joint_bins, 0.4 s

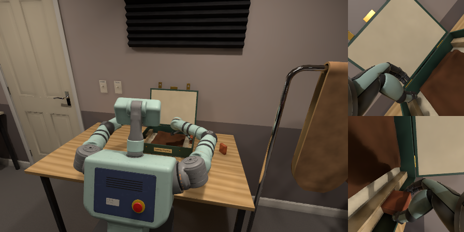R joints 100 39 -73 72 74 -111 79, 713 -184 87, 0 -60 -80, 100 -2 2, 53, tips 13 7 105, 18 73 106, 3 73 105. L joints 98 42 -54 71 72 -77 63, 757 93 172, 24 -4 -97, -96 17 -24, 30, tips 13 -18 105, 18 -61 105, 4 -61 105. Torso joints 122. Base. Camera -420 -245 703, 92 16 -37, 17 -98 1

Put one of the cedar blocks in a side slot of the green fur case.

123 126 128 124 123 137 126 121 128 128 128 128 128 128 128 128 128 128 128 128 128 128 128 128 95 128 128 128 128 128 128 128 128 128 128 128 128 128
